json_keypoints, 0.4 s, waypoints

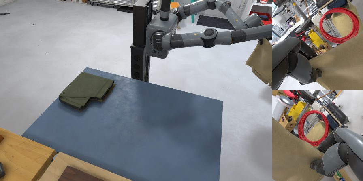R 832 -97 1089, 21 13 -97, 80 55 24, 2, tips 17 32 123, 24 50 125, 6 51 126, -13 47 121. L 722 64 1088, 21 15 -97, -78 -57 -26, 3, tips 12 -38 122, 24 -56 125, 6 -58 125, -13 -51 121. Base. Camera 340 -1263 1701, -27 67 -70, 93 37 0
{"right": {"points": [807.1, -112.8, 1205.5, 823.1, -103.3, 1086.5, 840.8, -91.0, 1091.9], "thumb": [17.5, 31.8, 123.3], "index": [23.7, 50.3, 124.8], "middle": [5.6, 50.9, 125.8], "ring": [-12.6, 47.4, 120.8]}, "left": {"points": [696.9, 45.6, 1204.2, 712.7, 57.5, 1085.3, 730.3, 70.3, 1091.0], "thumb": [12.2, -38.1, 122.1], "index": [24.3, -56.1, 124.5], "middle": [5.6, -58.1, 125.1], "ring": [-13.0, -51.4, 121.0]}, "base": [0.0, 0.0, 0.000]}

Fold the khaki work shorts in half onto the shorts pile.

{"right": {"points": [806.3, -114.9, 1205.8, 823.3, -104.7, 1087.0, 839.2, -93.6, 1091.9], "thumb": [22.4, 72.2, 102.9], "index": [21.7, 24.7, 110.7], "middle": [5.6, 35.3, 116.9], "ring": [-12.7, 47.1, 120.7]}, "left": {"points": [696.3, 43.1, 1204.8, 713.3, 55.8, 1086.3, 728.9, 67.2, 1091.4], "thumb": [21.8, -75.1, 102.1], "index": [22.3, -31.9, 113.2], "middle": [5.6, -43.0, 118.1], "ring": [-12.1, -45.4, 118.1]}, "base": [0.0, 0.0, 0.084]}
